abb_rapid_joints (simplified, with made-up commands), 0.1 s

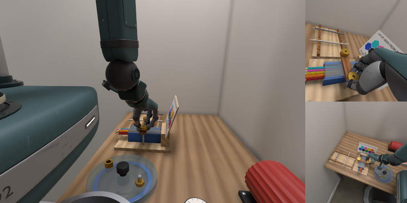R joints -66 33 143 -38 24, 201 390 966, -18 21 -96, 68 73 4, 17, tips 17 30 124, 22 64 126, 3 62 125. Torso joints 761. Base. Camera 256 -100 1184, -4 97 -25, 100 5 0
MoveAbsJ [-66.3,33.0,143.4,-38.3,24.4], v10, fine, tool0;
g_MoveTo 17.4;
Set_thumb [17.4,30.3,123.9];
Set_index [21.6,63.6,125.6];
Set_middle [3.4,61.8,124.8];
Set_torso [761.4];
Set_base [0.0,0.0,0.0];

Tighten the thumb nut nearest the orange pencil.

MoveAbsJ [-65.8,33.1,143.8,-39.1,25.0], v40, fine, tool0;
g_MoveTo 2.4;
Set_thumb [20.4,44.2,119.5];
Set_index [20.4,52.7,121.6];
Set_middle [4.0,56.3,122.7];
